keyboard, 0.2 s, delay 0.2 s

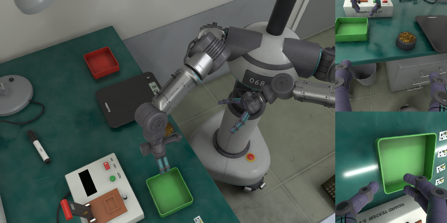R -13 766 324, 13 94 -31, 39 -34 -86, 27, tips 0 -20 96, 8 19 96, -8 19 96. L 178 725 463, -81 54 -20, -25 0 97, 83, tips 0 50 96, 8 -49 97, -8 -49 97. Camera 844, 1 84 55, 100 -1 0

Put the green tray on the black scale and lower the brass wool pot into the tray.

R> f18 l1
